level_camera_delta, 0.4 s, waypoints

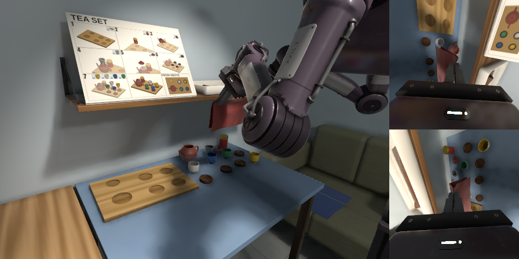R 258 140 916, -38 79 47, 49 61 -62, 2. L 103 141 794, -38 79 48, -49 -61 62, 2. Base. Camera 502, 1 31 95, 100 -5 0

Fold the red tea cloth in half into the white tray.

R512428547510500507498 L513428548510500507498 B500500500
